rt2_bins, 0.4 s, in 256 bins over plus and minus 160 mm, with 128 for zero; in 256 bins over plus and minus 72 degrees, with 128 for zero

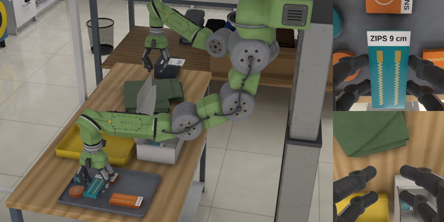R 502 -305 222, 1 14 -99, -100 0 -1, 28, tips 18 -22 146, 18 22 146, -18 22 146, -18 -22 146. L 557 302 55, 1 0 -100, -100 9 -1, 43, tips 18 29 147, 18 -30 146, -18 -29 146, -18 30 146. Base. Camera -7 1570 1141, 21 -84 -50, -97 -24 -1

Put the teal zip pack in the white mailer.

0 128 128 128 128 128 128 198 128 128 128 128 128 128 128 128 128 128 128 128 96 95 163 129 128 109 199 128 128 128 128 128 128 128 128 128 128 128 128 128 128 128
